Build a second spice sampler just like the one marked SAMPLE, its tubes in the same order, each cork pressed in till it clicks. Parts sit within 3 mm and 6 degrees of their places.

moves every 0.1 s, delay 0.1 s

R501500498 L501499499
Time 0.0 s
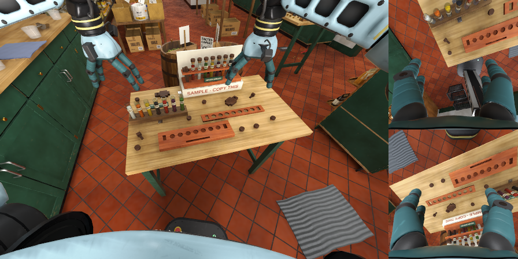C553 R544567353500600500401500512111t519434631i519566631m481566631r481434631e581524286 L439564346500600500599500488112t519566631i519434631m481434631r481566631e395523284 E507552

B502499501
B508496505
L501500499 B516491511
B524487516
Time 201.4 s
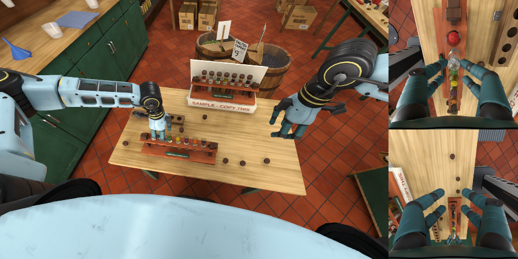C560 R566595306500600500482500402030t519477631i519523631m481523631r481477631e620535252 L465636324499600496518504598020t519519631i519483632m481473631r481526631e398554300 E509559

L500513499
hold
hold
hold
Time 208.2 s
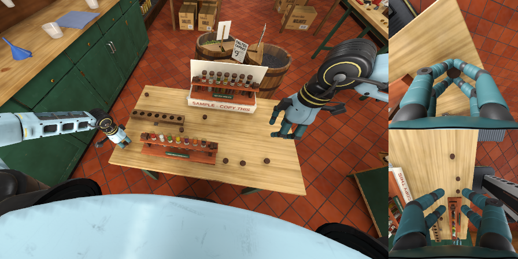C560 R566595306500600500482500402030t519477631i519523631m481523631r481477631e620535252 L408667327500600500423500564000t519506630i519496631m481495631r481505631e381559278 E509559

hold
L500493499
L501486499500499500500
L503471500500496500500
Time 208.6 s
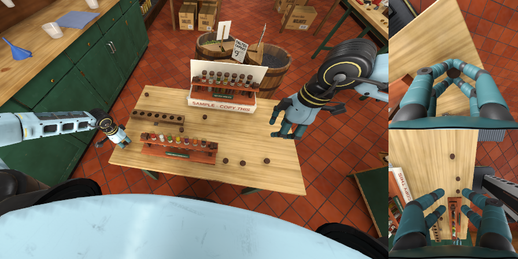C560 R566595306500600500482500402030t519477631i519523631m481523631r481477631e620535252 L408667327500600500423500564000t519505630i519496631m481495631r481505631e381559278 E509559

L508459500500493500500
L518449501500489500500
L529445501500487500500
L540446502500486500500
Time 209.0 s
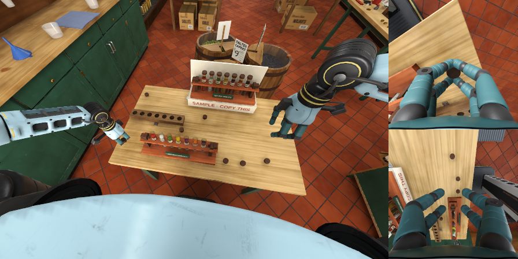C560 R566595306500600500482500402030t519477631i519523631m481523631r481477631e620535252 L411653328500600501418500557000t519505630i519496631m481495631r481505631e378555272 E509559

L548451503499485500500
L556457504499485500500
L560462504499485500500e514492532
L563466504500485499500e519492536
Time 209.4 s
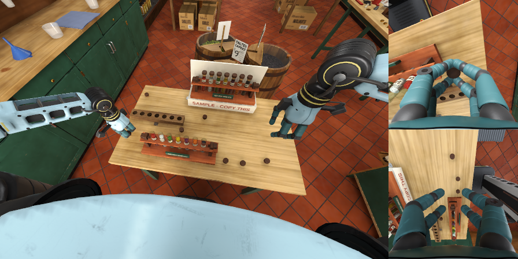C560 R566595306500600500482500402030t519477631i519523631m481523631r481477631e620535252 L424640329500600501411499545000t519505630i519496631m481495631r481505631e378554275 E509559

L564469504500486499500
L565472504500486499500
L564475504500486500500
L557485503500487500500
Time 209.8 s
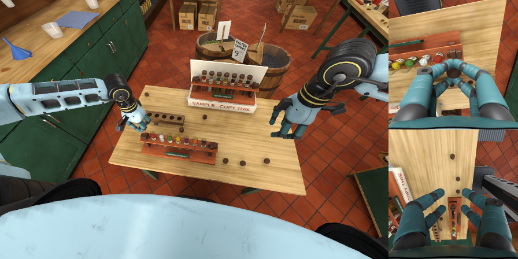C560 R566595306500600500482500402030t519477631i519523631m481523631r481477631e620535252 L444630330500600501405500530000t519505630i519496631m481495631r481505631e385552286 E509559

L546496502500489499500
L530506500
L515509500500496499500
L505508499
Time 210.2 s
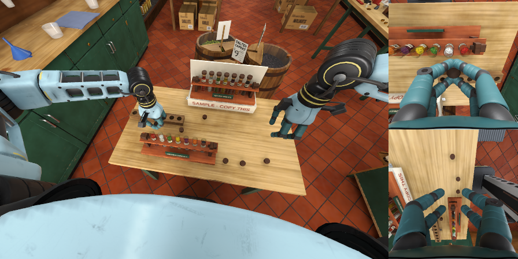C560 R566595306500600500482500402030t519477631i519523631m481523631r481477631e620535252 L459627331500600500402499518000t519505630i519496631m481495631r481505631e394551297 E509559

hold
hold
hold
hold
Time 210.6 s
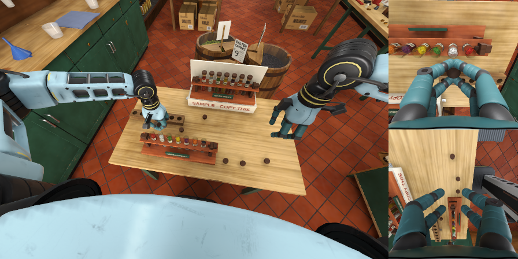C560 R566595306500600500482500402030t519477631i519523631m481523631r481477631e620535252 L461629331500600500401500516000t519505630i519496631m481495631r481505631e395552298 E509559

hold
hold
L499500499
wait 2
L498501493
L498502487
L497503482
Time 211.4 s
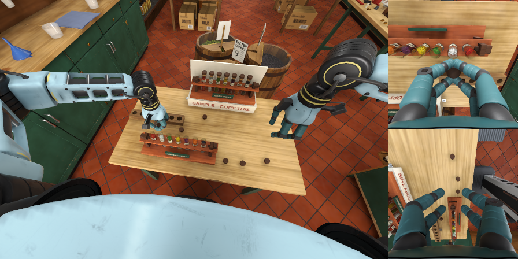C560 R566595306500600500482500402030t519477631i519523631m481523631r481477631e620535252 L461629331500600500401500516000t519505630i519496631m481495631r481505631e395552298 E509559

L498503481
L498504485
L499505490
L499506495499500500500
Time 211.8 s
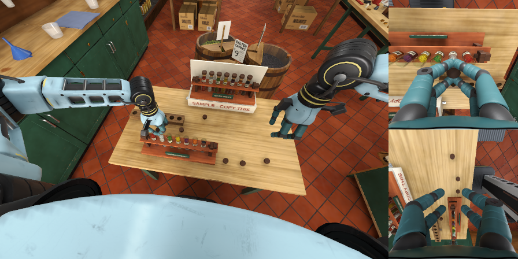C560 R566595306500600500482500402030t519477631i519523631m481523631r481477631e620535252 L460630326500600501401500516000t519505630i519496631m481495631r481505631e393553296 E509559

L500508497
L500511499e503502503
L500512499e504500504
L500509499e503500503
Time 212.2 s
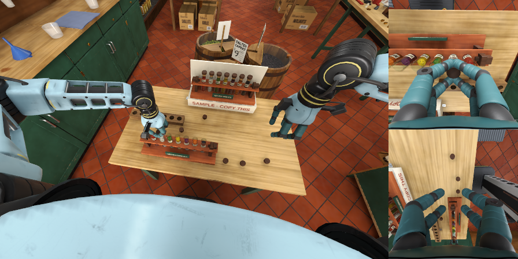C560 R566595306500600500482500402030t519477631i519523631m481523631r481477631e620535252 L460633325500600500401500516000t519505630i519496631m481495631r481505631e393554296 E509559

L499505499
hold
hold
hold
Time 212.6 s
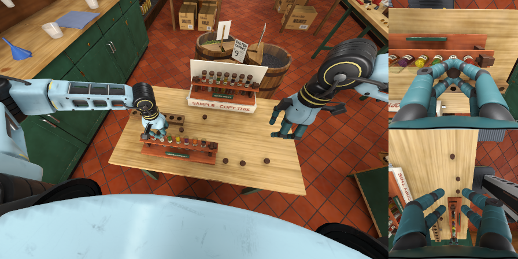C560 R566595306500600500482500402030t519477631i519523631m481523631r481477631e620535252 L460635325500600500401500516000t519505630i519496631m481495631r481505631e394554297 E509559

Lt500482490i500530480r500469479
Lt500488493i500522486m500522486r500477485
Lt500499498i500505495m500505495r500494495
Lt499507501i500492500m500492500r500507499
Lt499508501i500490500m500491500r500509500
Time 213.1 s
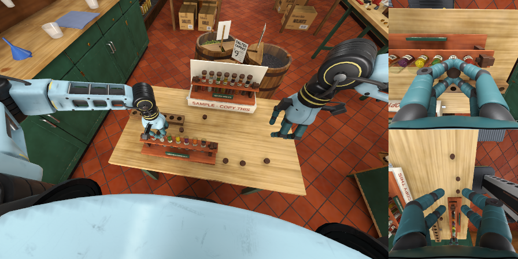C560 R566595306500600500482500402030t519477631i519523631m481523631r481477631e620535252 L460635325500600500401500516000t519506630i519496631m481495631r481505631e394554297 E509559

hold
Li500494501
Li500498500
hold
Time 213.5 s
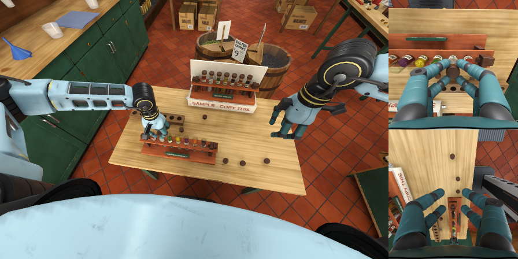C560 R566595306500600500482500402030t519477631i519523631m481523631r481477631e620535252 L460635325500600500401500516011t518514631i519486631m481487631r481514631e394554297 E509559

hold
L500492499t500496500i500504500m500505500r500495500
L500484500
L501483508t500496500r500495500
L502488515t500496500i500504500m500505500r500495500
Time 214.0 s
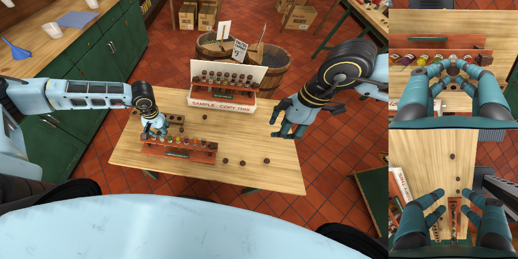C560 R566595306500600500482500402030t519477631i519523631m481523631r481477631e620535252 L460633325500600500401500516006t518511631i519489631m481489631r481511631e393553296 E509559

L502496515t500496500i500504500m500505500r500495500
L502502509t500496500i500504500r500495500
L501506503t500496500i500504500m500504500
L500508500t500498499i500503499m500504498r500495498
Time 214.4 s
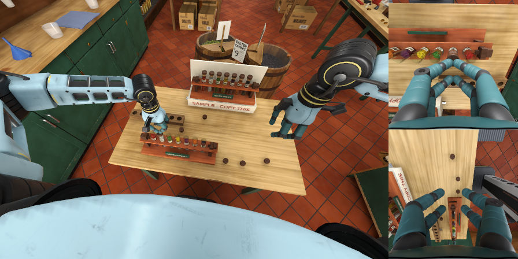C560 R566595306500600500482500402030t519477631i519523631m481523631r481477631e620535252 L461631329500600499401500516000t518507631i519492631m481493631r481507632e395553298 E509559

L499508499t500491496i500514494m500515493r500485493
L499509499t500484491i500524486m500525485r500474484
Lt500480488i500530480m500531479r500469478
Lt500481489i500529481
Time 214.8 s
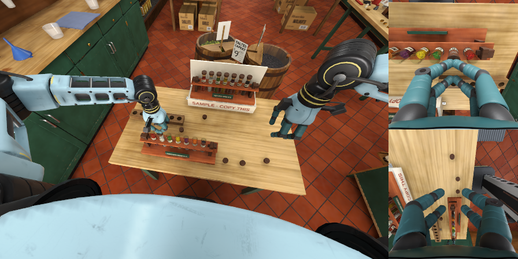C560 R566595306500600500482500402030t519477631i519523631m481523631r481477631e620535252 L461632330500600500401500516000t518505630i519495630m481495631r481505631e395553299 E509559

Li500528482r500470479
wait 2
L498499499
L498491499
L498481499
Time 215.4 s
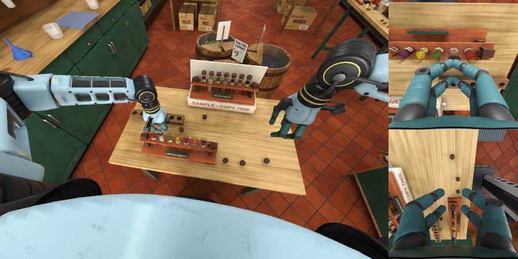C560 R566595306500600500482500402030t519477631i519523631m481523631r481477631e620535252 L461632330500600499401500516000t518504629i519495630m481495631r481505631e395553299 E509559

L499471499
L500468498
L501471498
L500480499
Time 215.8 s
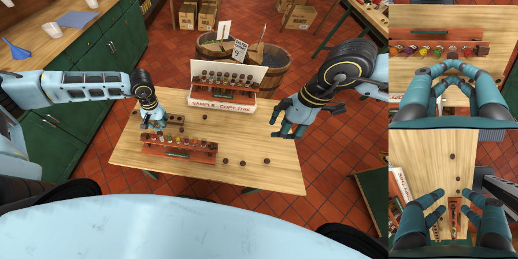C560 R566595306500600500482500402030t519477631i519523631m481523631r481477631e620535251 L461625329500600500401500516000t518504629i519495630m481495631r481505631e394551297 E509559

hold
hold
L500498499t501488493i500520488m500522486r500478486
Lt501494497i500511494m500513493r500487493
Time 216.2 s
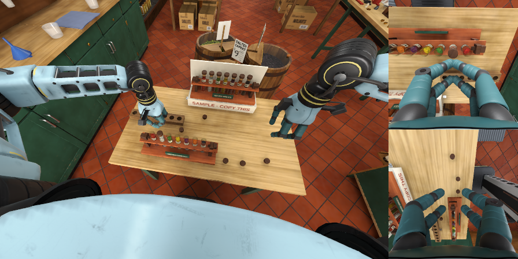C560 R566595306500600500482500402030t519477631i519523631m481523631r481477631e620535252 L461621330500600500401500516000t518504629i519495630m481495631r481505631e393550296 E509559

Lt500501500i500501499m500503498r500497498
hold
Lm500503498r500497498
Li500502499m500503498 B505500500
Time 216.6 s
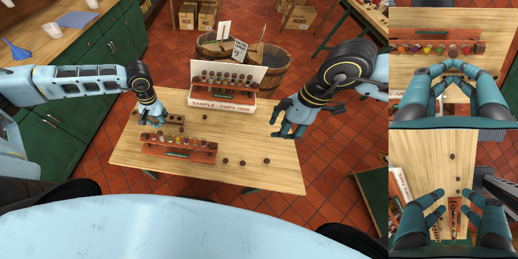C560 R566595306500600500482500402030t519477631i519523631m481523631r481477631e620535252 L461620329500600500401500516000t518507630i519493630m481494631r481506631e393550296 E509559

B515500500
B526500500
B536500500
B544499500
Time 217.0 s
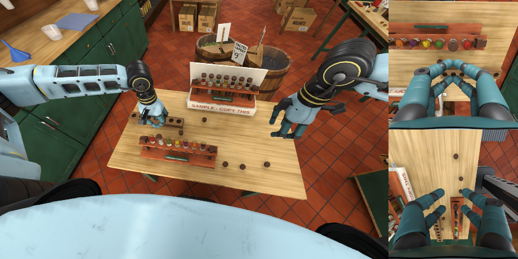C559 R566595307500600501482501402030t519477631i519523631m481523631r481477631e620535252 L461620330500600500401500516000t518507630i519493630m481493630r481506631e394550297 E509559

B550499500
L500500500i500503499 B553499500
B553500500
B551500500
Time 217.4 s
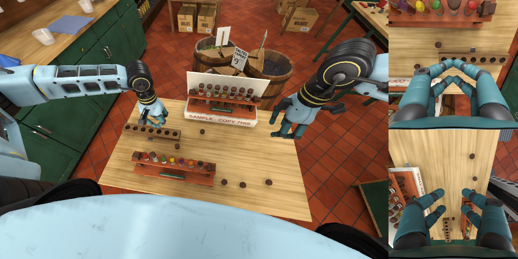C560 R566595306500600500482500402030t519477631i519523631m481523631r481477631e619535249 L461620330500600500401500516000t518507630i519493630m481493630r481506631e393550294 E509559

B547500500
B542499500
B533499500
B523500500
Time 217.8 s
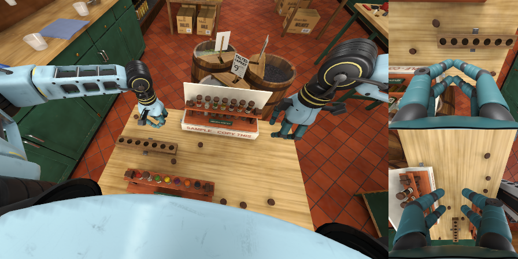C560 R566595305500600500482500402030t519477631i519523631m481523631r481477631e620535249 L461620329500600500401500516000t518507630i519493630m481493630r481506631e393549293 E509559

B512500500
Lt500498499
Li500503499r500497498
hold
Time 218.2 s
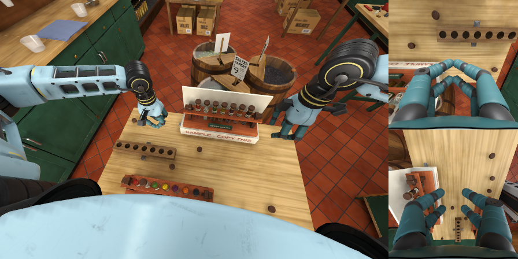C560 R566595305500600500483500402030t519477631i519523631m481523631r481477631e620535251 L461620329500600500401500516000t518507630i519493630m481493630r481506631e393549295 E509559

Lt500498500
hold
hold
hold
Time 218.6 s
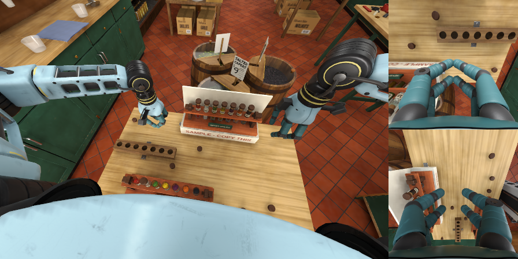C560 R566595306500600500482500402030t519477631i519523631m481523631r481477631e620535252 L461620330500600500401500516000t518506630i519493630m481493630r481507630e393550296 E509559

Li500504499
hold
hold
hold
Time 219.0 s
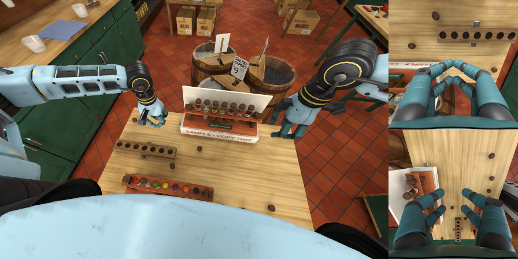C560 R566595306500600500482500402030t519477631i519523631m481523631r481477631e620535252 L461620330500600500401500516000t518506631i519493631m481493630r481507630e393550297 E509559

L490505506i500503498m500502498
L479512514t500503500i500498500m500497500r500503500
L465520523t500511501i500490501m500488501r500512501
L456525530t500515501i500485501m500483501r500517501
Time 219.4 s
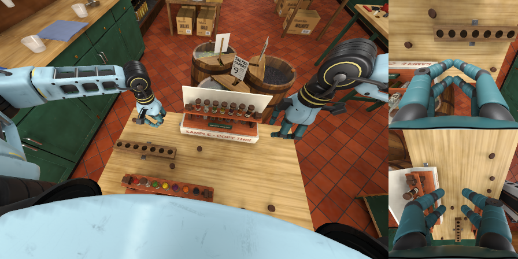C560 R566595306500600500482500402030t519477631i519523631m481523631r481477631e620535252 L457622332500600500401500516000t518508631i519492631m481492630r481508630e392550296 E509559

L450528533m500486501
L448529535r500508500
L447530536m500497500
L447530536i500499500
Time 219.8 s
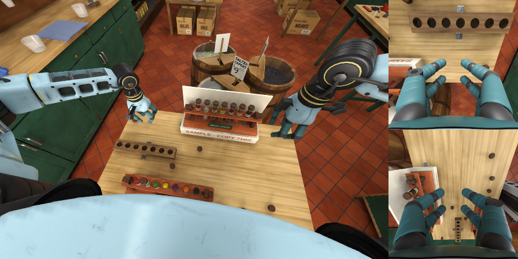C560 R566595306500600500482500402030t519477631i519523631m481523631r481477631e620535252 L442631343501600499401501516026t518521632i519479632m481477631r481522631e390553292 E509559

L447530536m500501500
L447531536r500499500e509509509
L448532535
L450533534
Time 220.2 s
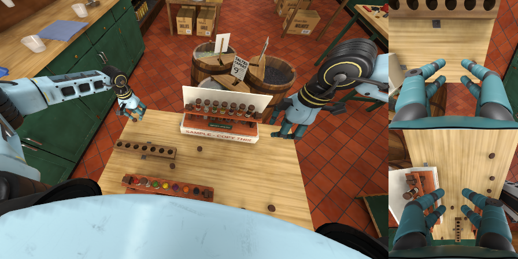C560 R566595306500600500482500402030t519477631i519523631m481523631r481477631e620535252 L426641355501600498401501516027t518522632i519478632m481478631r481522631e391556293 E509559

L459534528t500499500m500501500r500499500
L469533521
L482527512
L491519506
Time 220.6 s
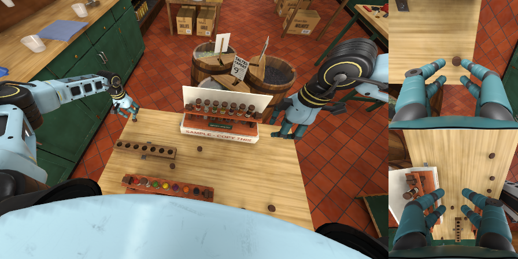C560 R566595306500600500482500402030t519477631i519523631m481523631r481477631e620535251 L413652364501600499401501516027t518521632i519478632m481479631r481522631e396561297 E509559

L498511502
hold
L501502499
hold
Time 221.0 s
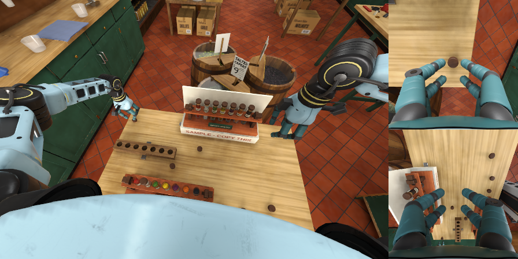C560 R566595306500600500482500402030t519477631i519523631m481523631r481477631e620535251 L411656365500600499401500516026t518521632i519478632m481479631r481521631e398564299 E509559

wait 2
L500499499
hold
L500503499t500494500i500506500m500505500r500495500
L500509498
L501516498501500500500t500494500i500506500m500505500r500495500
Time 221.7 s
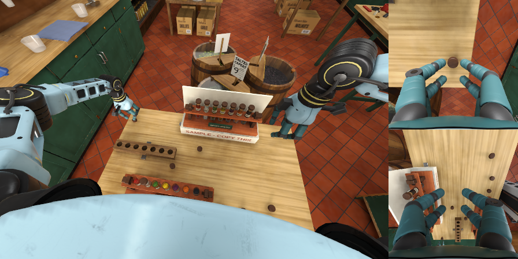C560 R566595306500600500482500402030t519477631i519523631m481523631r481477631e620535251 L411657365500600500401500516022t518518632i519480632m481480631r481520631e399564299 E509559

L501521498t500494500i500506500m500505500r500495500
L501521498t500494500i500506500m500505500r500495500
L500519499t500494500i500506500m500505500r500495500
L501514499t500494499i500506499m500505500r500495500
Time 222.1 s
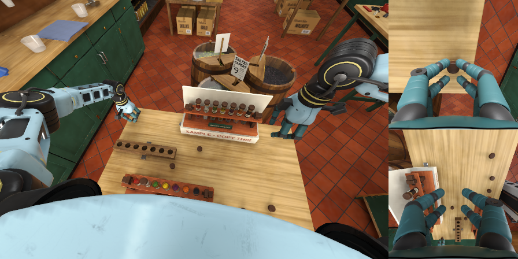C560 R566595306500600500482500402030t519477631i519523631m481523631r481477631e620535251 L411664365500600500401500516007t518511632i519487632m481486631r481514631e401568300 E509559

L500509499t500494499i500506499m500505500r500495500
Li500506500m500505500r500495500
L500501499m500505500r500495500
Lm500505500r500495500
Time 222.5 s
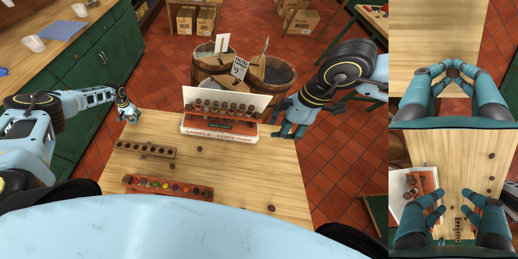C560 R566595306500600500482500402030t519477631i519523631m481523631r481477631e620535251 L411667365500600500401500516000t518506631i519492632m481491631r481509631e403570300 E509559

Lt500493496i500511494m500511495r500490495
Lt500484492i500523486m500523487r500478487
Lt500483491i500525485m500523486r500477486
Lt500484492i500523486r500479488
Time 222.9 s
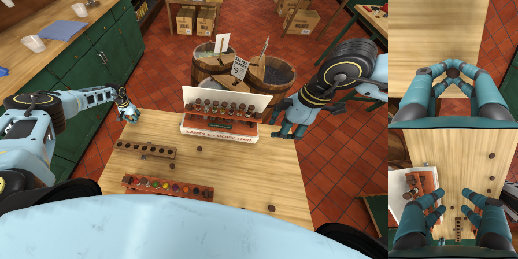C560 R566595306500600500482500402030t519477631i519523631m481523631r481477631e620535251 L411667365500600500401500516000t518505631i519494631m481494631r481505630e403570300 E509559

hold
hold
L500493498t500484492i500524486m500522487r500479487
L500486498i500525485m500522486r500478487
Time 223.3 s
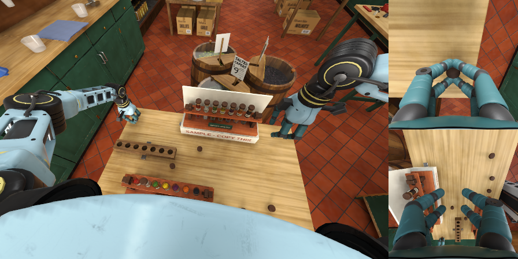C560 R566595306500600500482500402030t519477631i519523631m481523631r481477631e620535251 L411667365500600500401500516000t519504630i519494631m481495630r481505630e403570300 E509559

L500475499t500483491m500523486
L501466499r500477486
L500458499
L500454498t500482490i500528482m500526484r500475484
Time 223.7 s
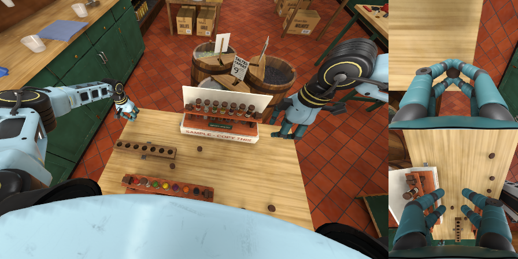C560 R566595306500600500482500402030t519477631i519523631m481523631r481477631e620535251 L411659365500600501401500516000t519504631i519494631m481495630r481505630e400566299 E509559

L500456498t500480488i500531479m500528481r500472481
L500462498
L501474499
hold
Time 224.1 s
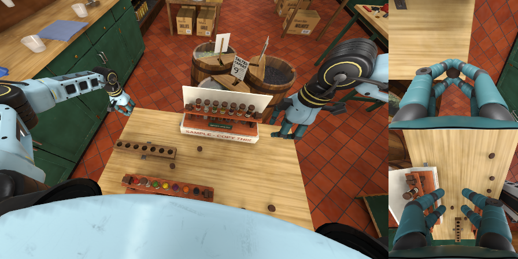C560 R566595306500600500482500402030t519477631i519523631m481523631r481477631e620535252 L411646365500600501401500516000t519504630i519494631m481495630r481505630e394560296 E509559

hold
L500498499
hold
hold
B498498500
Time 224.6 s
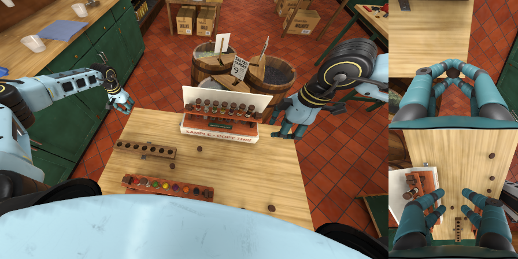C560 R566595306500600500482500402030t519477631i519523631m481523631r481477631e620535251 L412644365500600500401500516000t519504630i519494631m481495630r481505630e394559296 E509559

B492491500
B483480500
B474470500
B466462500
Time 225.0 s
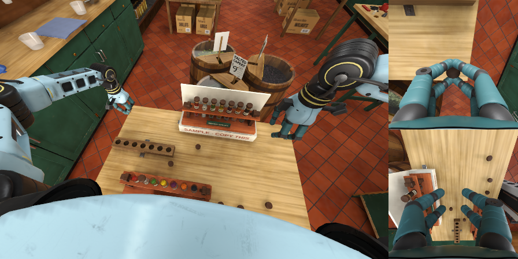C560 R567595305501600500483500402030t519477631i519523631m481523631r481477631e621535251 L412645363501600500401501516000t519504630i519494631m481495630r481505630e394558295 E509559

B461456500
B458452501
B458452501
B459454501
